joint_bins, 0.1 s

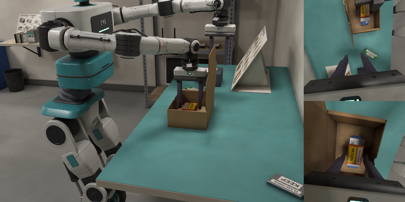R joints 87 7 -100 67 -89 79 -30, 525 -14 844, 0 0 -100, -100 0 0, 73. L joints 98 16 -94 44 -83 96 -62, 618 187 988, -3 0 -100, -100 0 3, 51. Torso joints 355. Base. Camera 759 -1251 1379, -29 88 -38, 95 29 -5

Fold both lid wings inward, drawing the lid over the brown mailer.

134 131 131 133 131 134 129 145 128 120 129 123 128 128 131 101 128 128 128 128
